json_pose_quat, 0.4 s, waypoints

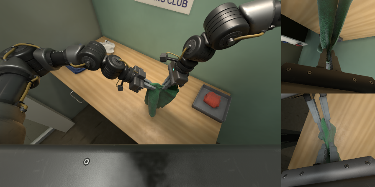R 420 -120 1135, 0 33 -94, 100 -1 0, 10. L 422 -59 1127, 0 -80 -60, 100 0 0, 10. Base. Head 0 57. Camera 120 0 1534, 54 0 -84, 0 -100 0
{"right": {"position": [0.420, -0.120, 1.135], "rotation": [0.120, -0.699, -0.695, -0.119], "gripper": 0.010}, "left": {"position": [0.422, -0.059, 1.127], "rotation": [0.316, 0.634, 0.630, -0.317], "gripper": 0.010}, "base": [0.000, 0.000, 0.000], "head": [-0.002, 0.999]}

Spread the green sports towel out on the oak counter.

{"right": {"position": [0.429, -0.117, 1.113], "rotation": [0.133, -0.702, -0.692, -0.100], "gripper": 0.006}, "left": {"position": [0.430, -0.058, 1.100], "rotation": [0.312, 0.619, 0.633, -0.345], "gripper": 0.006}}
